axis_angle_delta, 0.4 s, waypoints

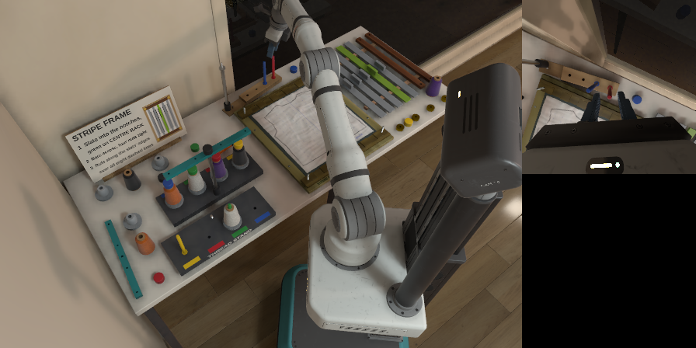R 338 -716 951, 20 -6 -98, -33 -94 0, 32. Base. Camera 213 562 1998, 9 -57 -82, -99 -10 -4

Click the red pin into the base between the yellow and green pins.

position: -0.1 0.0 -4.8; rotation: -0.94 -0.19 -0.28 0.2
